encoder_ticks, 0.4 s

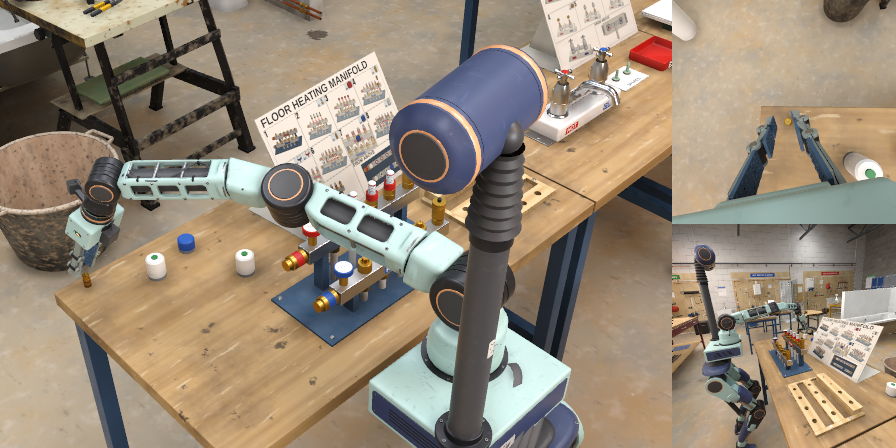R joints -9 80 64 34 -74 61 27, 785 314 71, 41 12 -90, 27 -96 0, 29. Torso joints 322. Base. Camera -567 875 1253, 57 -54 -62, -69 -72 0
1950,2960,2776,2437,1207,2742,2353,29,322,0,0,2048

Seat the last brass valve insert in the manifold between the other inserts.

1955,2958,2773,2448,1203,2731,2363,29,322,0,0,2048
